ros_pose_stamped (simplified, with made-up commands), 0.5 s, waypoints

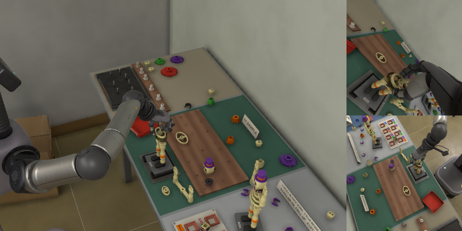R 533 -179 166, 0 0 -100, 98 -19 0, 32, tips 13 15 104, 20 60 105, 6 60 105, -9 34 56. Base. Camera -83 -1155 1245, 43 62 -66, 83 -56 1
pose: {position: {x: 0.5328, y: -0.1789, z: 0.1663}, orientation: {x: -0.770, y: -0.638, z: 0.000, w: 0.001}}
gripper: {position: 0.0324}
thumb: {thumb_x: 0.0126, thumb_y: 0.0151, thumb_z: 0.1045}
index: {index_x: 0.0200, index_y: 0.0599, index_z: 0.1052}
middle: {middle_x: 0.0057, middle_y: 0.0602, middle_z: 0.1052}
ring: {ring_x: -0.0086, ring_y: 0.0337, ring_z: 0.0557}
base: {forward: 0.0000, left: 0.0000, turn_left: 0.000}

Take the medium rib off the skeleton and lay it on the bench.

pose: {position: {x: 0.5327, y: -0.1786, z: 0.1774}, orientation: {x: -0.770, y: -0.638, z: 0.000, w: 0.001}}
gripper: {position: 0.0145}
thumb: {thumb_x: 0.0137, thumb_y: 0.0313, thumb_z: 0.1014}
index: {index_x: 0.0189, index_y: 0.0541, index_z: 0.1039}
middle: {middle_x: 0.0051, middle_y: 0.0532, middle_z: 0.1027}
ring: {ring_x: -0.0086, ring_y: 0.0339, ring_z: 0.0514}
